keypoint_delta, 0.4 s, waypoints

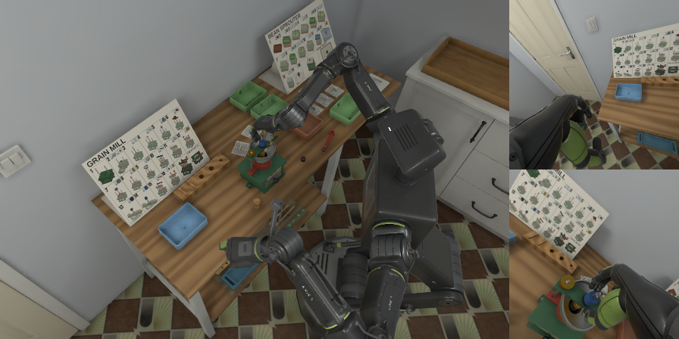R 16 1074 901, -2 100 1, -78 -2 63, 35, tips 15 22 124, 24 72 125, 6 72 125, -10 41 64, -22 40 58. L -44 968 427, 2 96 26, 100 -1 -4, 23, tips 16 -21 107, 17 -73 107, 7 -43 74, -10 -40 66, -21 -39 60. Base. Camera 1287, -1 81 59, 100 1 0

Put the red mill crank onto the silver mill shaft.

R499490499497500504505500497t500503499i500499500m500499499r500500502l501499502 L500500500504500500495500500t500501500i500500500m500500500r500500500l500500500 B500500500
